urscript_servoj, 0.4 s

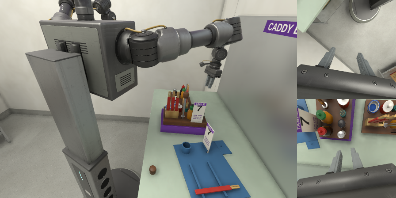R joints 100 39 -120 66 -76 23 163, 580 -428 1099, -11 7 -99, 74 67 -3, 25. L joints 131 37 -111 130 -73 28 -119, 410 239 1279, 0 -1 -100, -86 51 0, 60. Torso joints 915. Base. Camera -363 -534 1507, 73 45 -51, 52 -85 0
servoj([1.7481, 0.6877, -2.0866, 1.1514, -1.3232, 0.4029, 2.8536]) # right
rq_move(197) # right
servoj([2.2863, 0.6402, -1.9300, 2.2691, -1.2672, 0.4862, -2.0713]) # left
rq_move(116) # left
set_torso([0.915])
set_base([0.000, 0.000, 0.0000])

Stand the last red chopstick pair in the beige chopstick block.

servoj([1.7485, 0.6907, -2.0841, 1.1583, -1.3229, 0.3999, 2.8571]) # right
rq_move(196) # right
servoj([2.2854, 0.6418, -1.9312, 2.2687, -1.2681, 0.4850, -2.0741]) # left
set_base([0.000, 0.000, -0.2057])
